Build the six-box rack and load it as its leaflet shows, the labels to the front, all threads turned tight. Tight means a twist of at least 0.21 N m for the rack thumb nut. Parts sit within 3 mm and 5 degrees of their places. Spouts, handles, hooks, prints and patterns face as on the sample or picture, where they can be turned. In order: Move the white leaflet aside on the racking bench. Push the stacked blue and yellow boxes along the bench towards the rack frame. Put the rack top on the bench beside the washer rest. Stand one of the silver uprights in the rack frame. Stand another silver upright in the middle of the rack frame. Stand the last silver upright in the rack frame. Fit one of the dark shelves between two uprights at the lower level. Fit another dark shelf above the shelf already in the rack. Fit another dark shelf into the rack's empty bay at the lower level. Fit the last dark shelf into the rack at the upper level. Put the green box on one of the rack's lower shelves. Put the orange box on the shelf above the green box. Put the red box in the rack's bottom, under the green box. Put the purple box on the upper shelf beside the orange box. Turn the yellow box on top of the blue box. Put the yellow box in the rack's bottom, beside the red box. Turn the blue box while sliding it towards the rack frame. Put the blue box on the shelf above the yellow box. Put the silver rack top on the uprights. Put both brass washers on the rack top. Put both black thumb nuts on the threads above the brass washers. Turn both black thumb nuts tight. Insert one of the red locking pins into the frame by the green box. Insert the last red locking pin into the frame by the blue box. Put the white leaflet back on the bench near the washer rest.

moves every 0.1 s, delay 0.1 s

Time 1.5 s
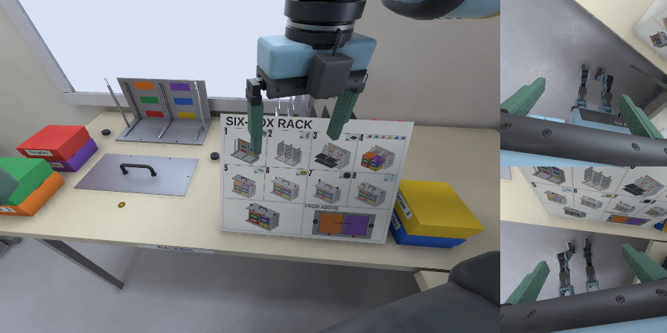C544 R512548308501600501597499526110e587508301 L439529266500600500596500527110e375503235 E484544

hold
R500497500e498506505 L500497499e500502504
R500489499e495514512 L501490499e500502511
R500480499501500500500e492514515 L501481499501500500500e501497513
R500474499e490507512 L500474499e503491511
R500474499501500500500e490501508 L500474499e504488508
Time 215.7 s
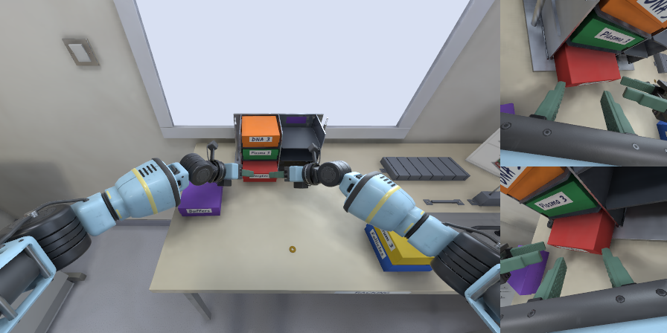C543 R518635373435555553576547545055e595597278 L492633373560561551580454461055e405589291 E500544

R483508495501499501500 L516508496
R488506499 L511506499
L503502500501500500500
hold
L500500500
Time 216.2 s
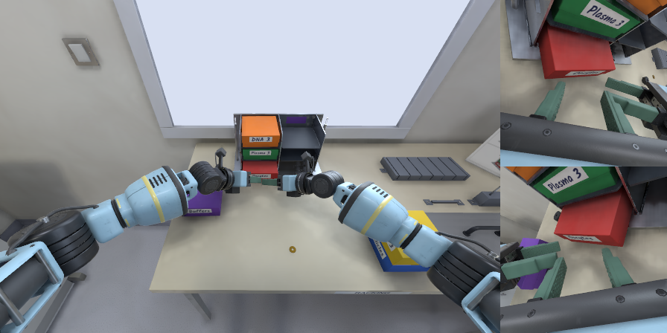C544 R513638370434553553575547547055e592599278 L497636371561561551580454460055e408591291 E500544

R500500501 L500500502
R501500508 L499501508
R501499516 L497501515499500500500
R501499522 L498501521
R501500525 L499500524
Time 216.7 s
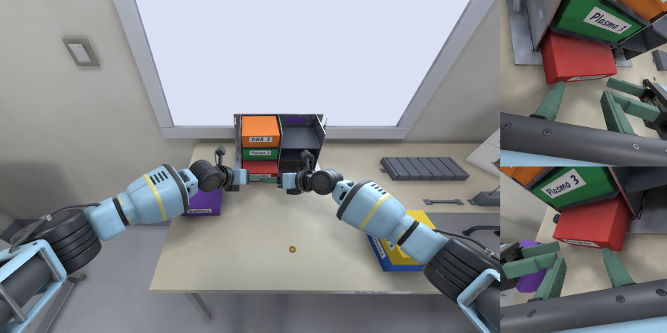C543 R513637375434553553575547547054e588598281 L496636375561561551580454461055e412589293 E500544

R499500524 L500500524
R499499520501500501500 L500500521
R500499511 L500500512
L500500504
hold
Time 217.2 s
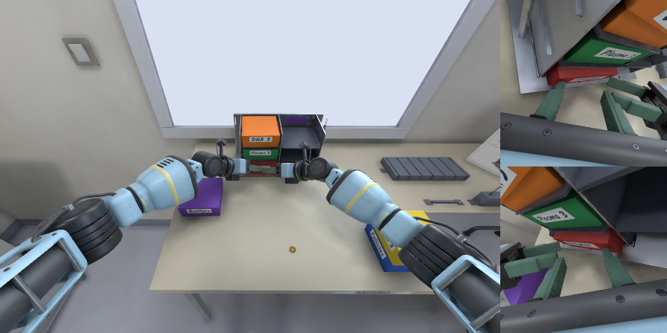C544 R513637384433552553574548547055e581597285 L496636385561561550579453461055e420587295 E500544

hold
R500501504 L500500503
R500500507 L500500506
R500500508 L501500508
R500500508 L501500508
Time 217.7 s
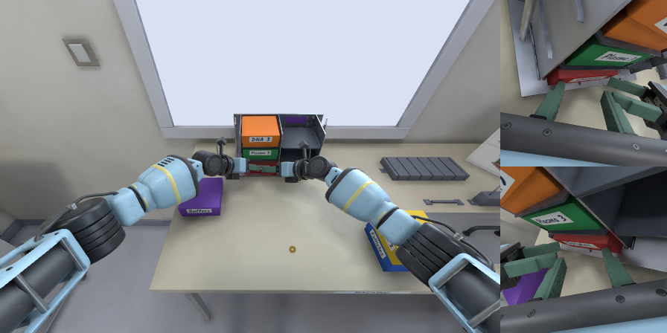C544 R514637386433552553575547547055e579596286 L496636387561561551579453461055e422587296 E500544

L500500505
hold
hold
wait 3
L499500501
hold
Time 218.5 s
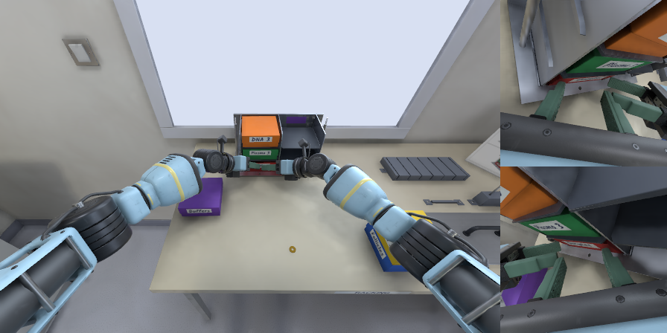C544 R513637388433552553575547547055e577596287 L496636388561561551579453461055e424587296 E500544

hold
hold
R502498492 L497497491
R503496482 L493494480e468497496
R498493473499500499500 L484490471
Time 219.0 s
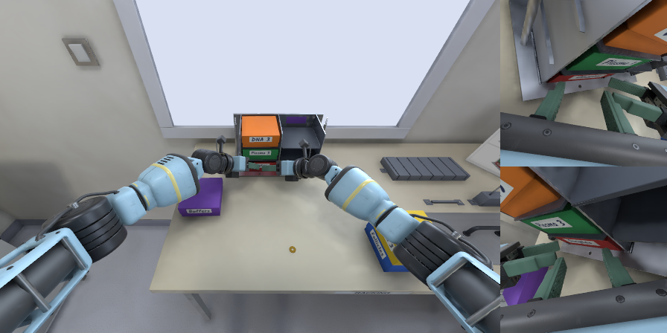C544 R514637384433552553575547547055e582597285 L495635384561561551580454461055e417587295 E500544

R488490468498501498500 L475485469499500500500
R475490470497501498500 L465483471
R466490475496501498500 L461482476498500500500
R462490478495501498500e491499505 L458483478497499500500
R462490478496501498500 L457483478
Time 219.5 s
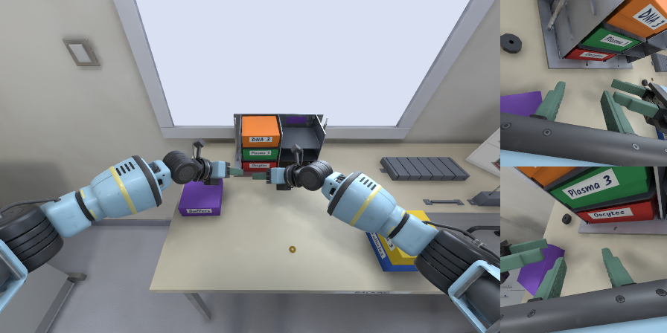C544 R500631369436557551577547543055e586597283 L477626370560563550580453463055e391583287 E500544

R462490478496501498500 L457487477498500500500e459486477
R462490478496501498500 L457490477498500501500
R462490478496501498500 L456494477498499501500
R463491478496500498500 L456499477497499500500
R464491479496500498500 L458501478
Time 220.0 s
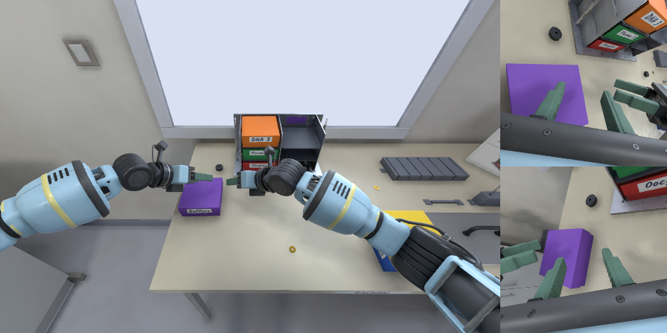C544 R480626357439563548579548538055e575599286 L453622357558565548581452466055e371577273 E500544

R467491481496501499500 L461502479498500500500
R474493484497501499500 L468502483
R482495489498500499500 L478501488499499501500
R491498495 L489501495
R497499499
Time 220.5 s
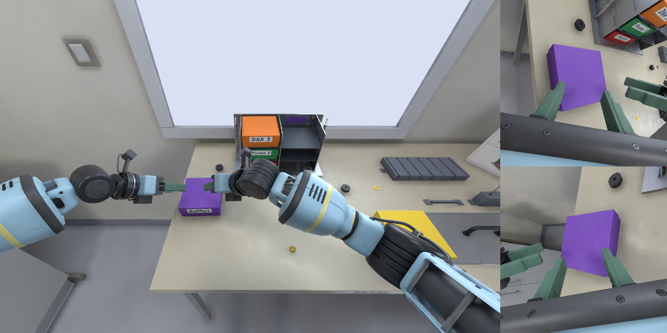C543 R467623350441567545580548535055e566599287 L438622350557566548582452468055e362573262 E500544

R500500500
hold
R500502500 L500502500
R500512501 L502511500
R499524502e499506496 L504523501500501499500e505507504
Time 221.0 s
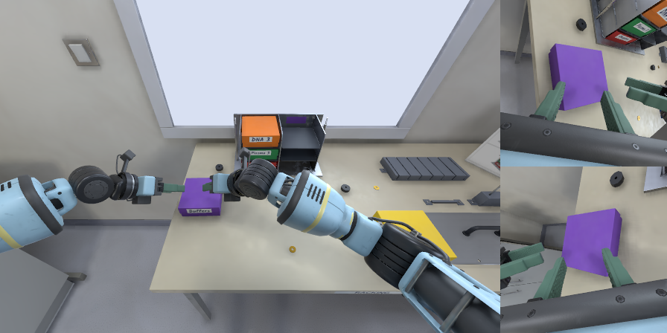C543 R467625351440567545580548535055e565600287 L438624350557567548582452468055e362574263 E500544

R498532503e496508495 L506531502
R497533504500501500500e493509493 L506532502
R494523502e491507495 L508523500
R491512500e491503498 L510511500
R490504499 L510504500
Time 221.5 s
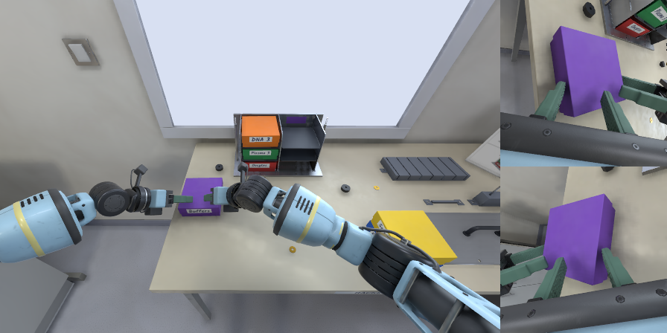C544 R465638352441567546581548535055e562603285 L442637351558566548581452468055e366579265 E500544

R489502499 L511502500
R489502499500499501500 L511502500
hold
hold
R493492498 L512492499
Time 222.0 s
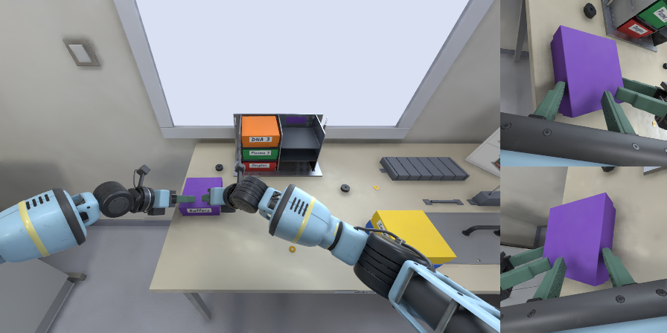C543 R464638352443567547582546534056e560603285 L442637351556567549583454469056e366579266 E500544

R497482499 L516482500
R510475501 L528476503
R524477501 L543478503
R536479503 L554479504501503497500
R541479504501498503500e541490498 L559478505e527506527
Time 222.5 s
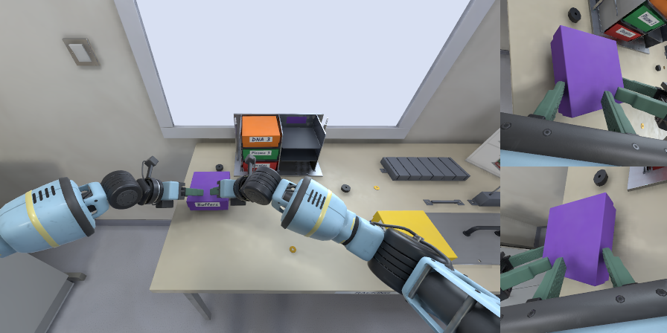C544 R477629354443568547582546533057e571600285 L455628352556567548583454469057e371580272 E500544

R542479504 L560479506e530505529
R542479504 L561479505e534506529
R542480504 L561479505501503497500e537506528
R542479504501498503500 L561478505e538504527
R542480504 L561479505e541502526
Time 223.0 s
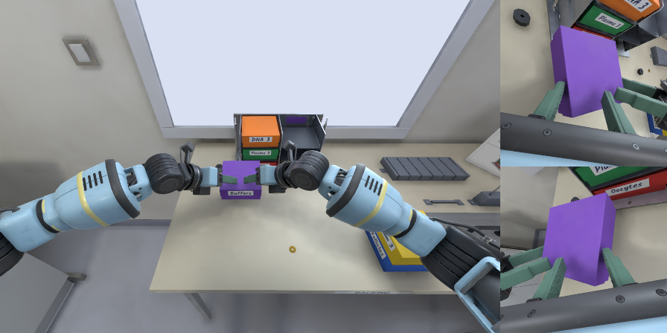C544 R504619357444567548583546533057e594593282 L482618356556567548583454468057e388582286 E500544

R542480504501498503500 L560479505501503497500e543500525
R542479505 L560478505e545497523
R542480504 L560479504e547496521
R542479504501498503500 L561478504502503497500e548494518
R541480504 L560479504e549493516
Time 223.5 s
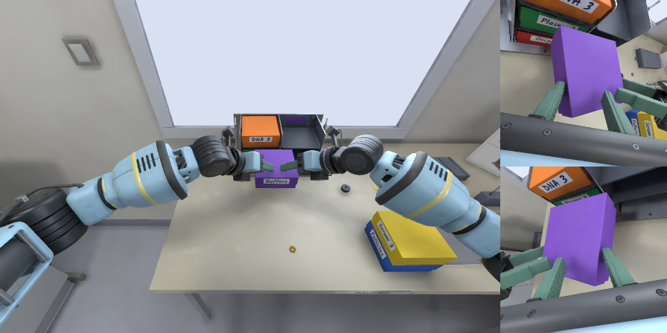C544 R531610360444567549583545532057e611584274 L510609360557567548582454467057e411580297 E500544

R538481504 L557479503e548491513
R534483503 L553481502e545490509
R525485503501497503500 L544483502
R515490501 L534488500
R502494500 L521492498501503497500
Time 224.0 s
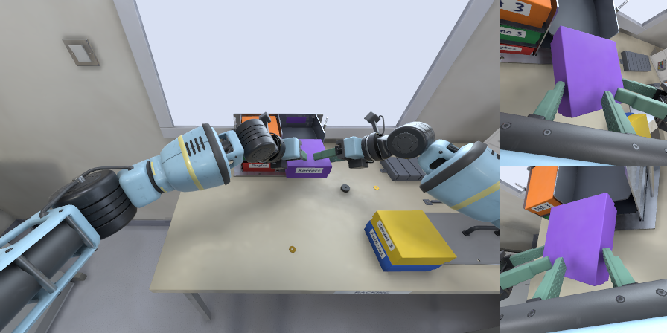C544 R552602363444566550583545533057e619578268 L530602362557566549582454466057e431575301 E500544

R494497499
hold
L509497497
L509497498
R490498504 L509497503500502497500
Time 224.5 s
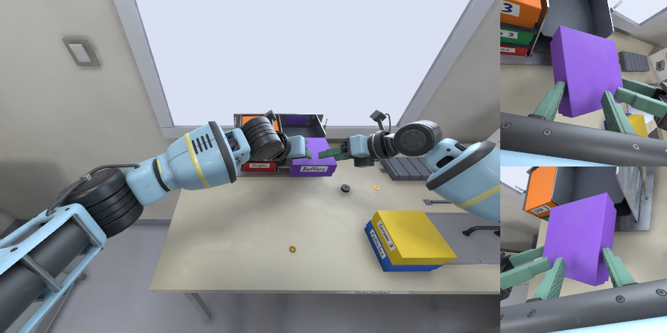C544 R553602363444566550583545533057e619578268 L531601362557566549582454466057e432574302 E500544

R489497511499498502500 L508496510
R489497515 L508496515
R489498516 L509497515500503497500
R490500520500497503500 L509498518
R490500525 L509498523
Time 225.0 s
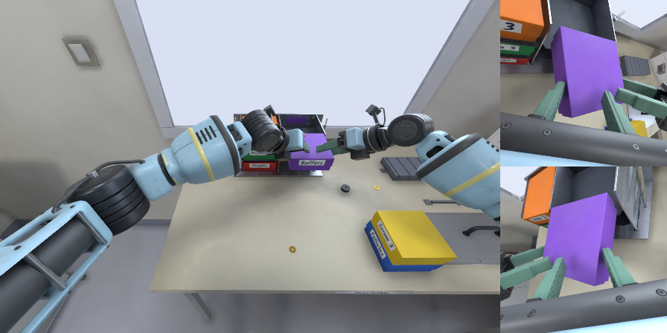C544 R553602372445567549583545532057e614578275 L531601372557567548582454466057e436572302 E500544

R489500528 L509499526
R489500529 L509500527
R489500525 L509500524
R490500521 L510499519
R490500512 L510498509
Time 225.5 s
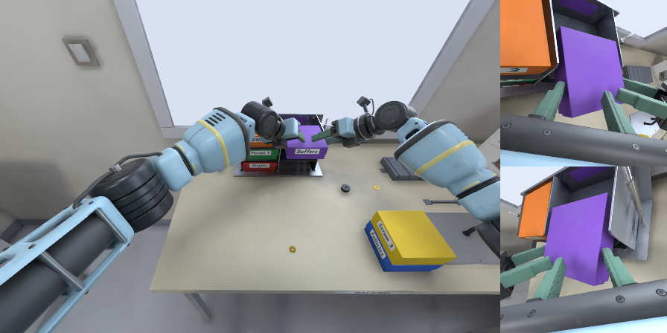C544 R553603386444567549583546532057e603577285 L531602386558566548582453466057e450568301 E500544

R489499504 L509498501
R489499499 L509498497
R489500498 L509499496
L510499496500502498500
hold
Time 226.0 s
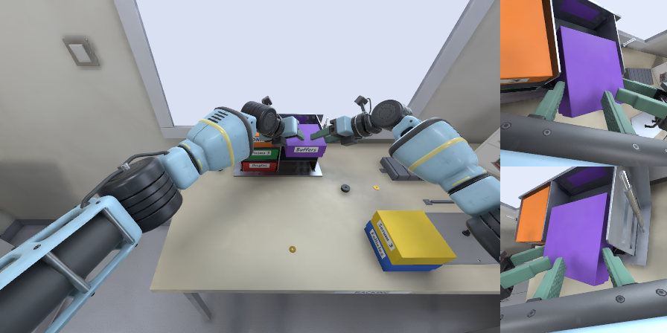C544 R553604387445567550583545532057e601577286 L531603387557566548582454466057e451568301 E500544

hold
hold
R496499499500498501500 L504498497500501498500
R502500499500500500500 L498498498500501499500
R506498499 L494497500
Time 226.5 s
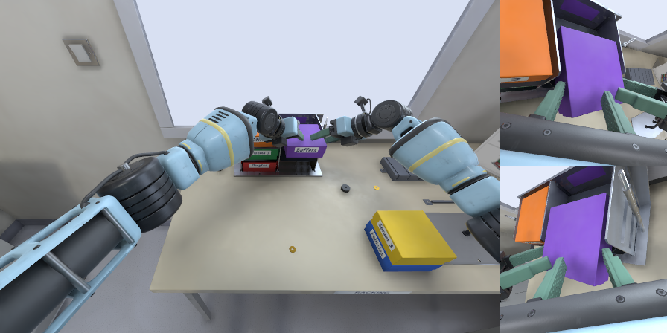C544 R554604387445567550584545531055e602577285 L531603387557566548582454466055e450568301 E500544

R509497498 L491497499
R508498491503498502500 L492498491502501498500
R505499481505496504500e522508480 L496498481505503497500e463513502
R504498472507495505500 L497498473508504495500e457517500
R504497469508495506500 L498497469509505494500
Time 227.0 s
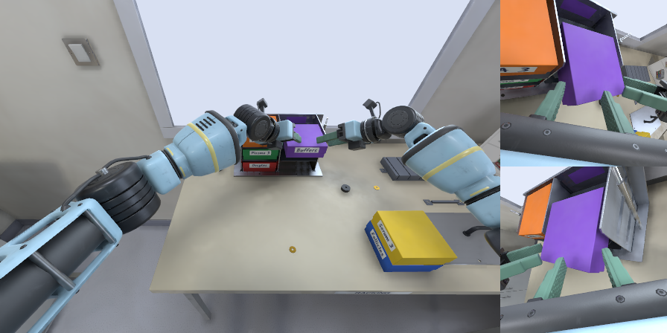C544 R557603380440561551580546538055e610580277 L528601380562560551579453460055e435573302 E500544

R498501472508495506500 L503501471507505495500
R490505477506496504500 L511504477505504496500
R484508487503498502500 L516508487503502498500
R484508496501499501500 L517508495
R489506499 L511505499
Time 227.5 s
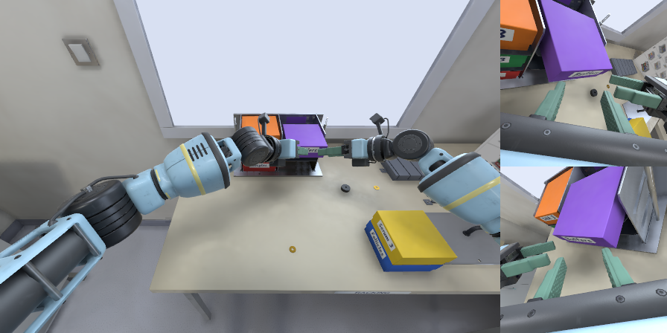C544 R552605370434553553575547547055e615585269 L533604370568552552574453452055e431580299 E500544

L504502500
hold
hold
R500500506 L499502506
R499499512 L498503512
R499499514 L498502514
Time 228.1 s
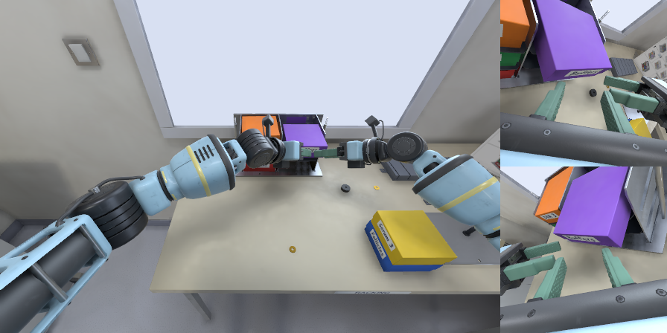C543 R551606372433553553575547547055e613586271 L534605372568552552574453452055e433580300 E500544

R500500514 L499500514500499500500
R500499513 L500499513
R500499513 L500499513
R499499513 L499500513
R500500513 L499500514
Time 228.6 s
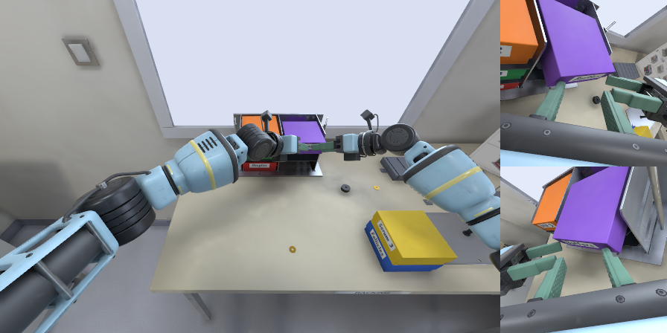C544 R551605379433553553575547547055e608585276 L533605379567552552574452452055e438577300 E500544

R500500513 L500500514
R500499512 L500500512
R499499508 L500500507
R500500503 Le502495501
hold
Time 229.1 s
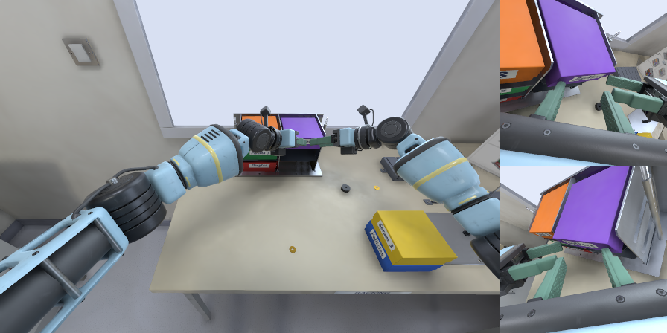C544 R551605384433553553575547547055e604584280 L533605384567552552574452452055e443575300 E500544

hold
hold
hold
R500500503 L500500503
R500500505 L500500505
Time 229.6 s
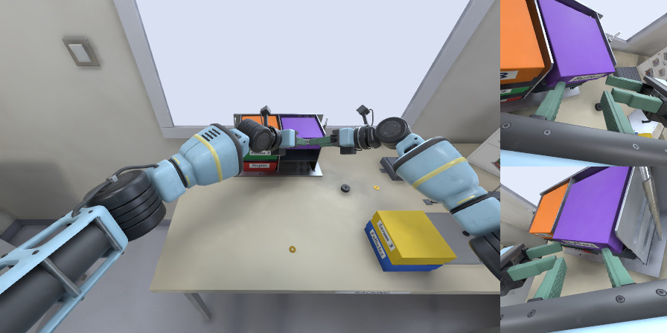C544 R551606384434553553575547547055e604584281 L533605385567552552574452453055e443574301 E500544

R500499506 L500500506
R500499506 L500500506
R500500504 L500500504
hold
hold
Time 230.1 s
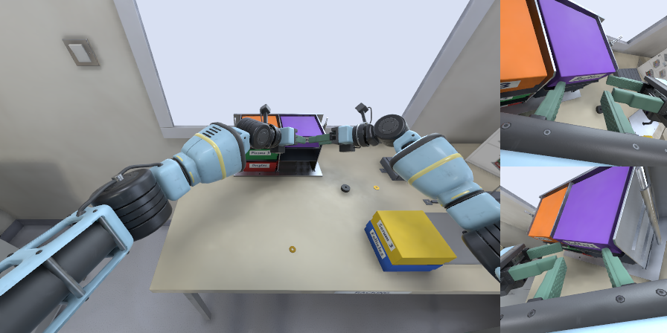C544 R551605387434553553575547547055e602584282 L533605387567552552574452452055e446574300 E500544

hold
R503498490 L497497489
R504496479499501500540 L492495477
R499498470494506498540e527496481 L483497467499500501500
R491500466489510496540 L477499463498500501500
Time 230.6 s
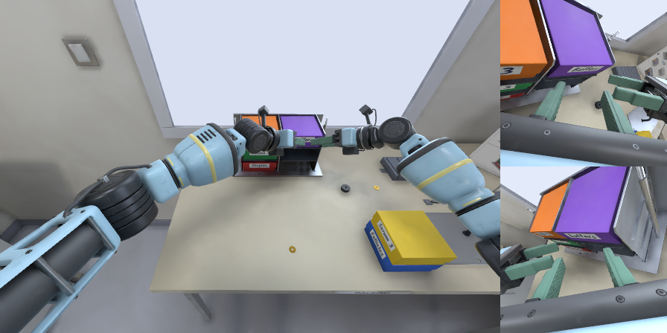C544 R551604379436555554577548542073e609583277 L530604379567553552574453453055e433576301 E500544

R484504467485514494537e514494490 L470501462497500501500e450510494
R479506471483517493500 L465503462497499501500e450508490
R476508473481519493500 L462506462497499501500
R475507473481519493500 L462506462496499501500
R476508472481519493500 L462506462496500502500
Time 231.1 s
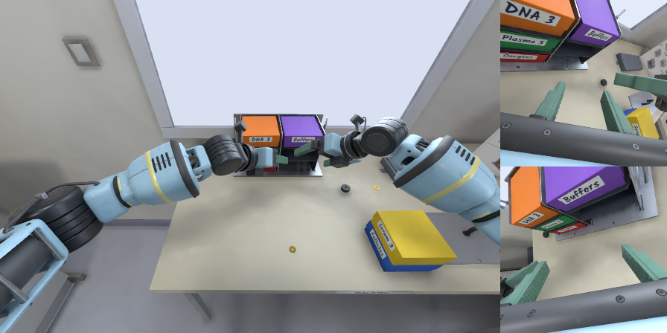C544 R540607363460578549589545502110e610580278 L511606358565557551576452457055e407582295 E500544

R476507471481519493500 L462506462496500502500
R476507471481519493500 L462507462496499502500e458501479
R476506471481519493500 L462507462496499502500e459499477
R476505470481519493500 L462506462496499502500e460498474
R475505469481519493500 L462506462496499501500e461496471
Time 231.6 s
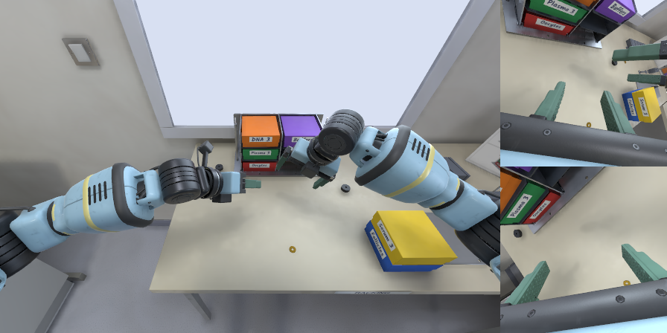C544 R527611347485595528586527456110e595579289 L490609337561563548579452462055e385583283 E500544

R475505470482518493500 L463506463497500501500
R476505472483517493500e470493516 L464506464497500502500
R481504477486514494500e478486514 L470505470497499502500
R486502483489510496500e486486510 L478504478
R493501490494506498500e492491505 L488502488499500501500
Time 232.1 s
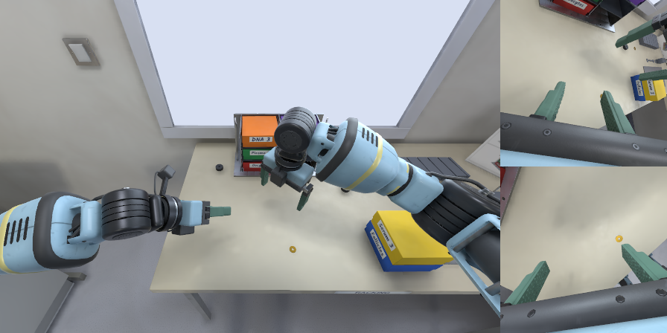C543 R515613334500600502571502430110e581575297 L473612320559566546581452465055e369579268 E500544

R498501496e498497502 L496501496
L500500500499500500500
hold
hold
B500499500
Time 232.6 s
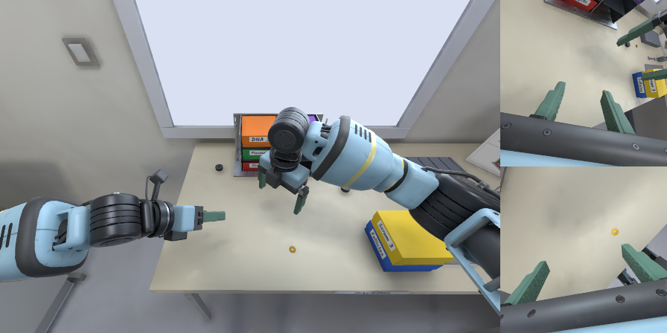C544 R514613333500600500570500428110e581574297 L472612319559567546581452466055e367579267 E500544

B499496500
B498492500
B497488500
B497485500
B496481501
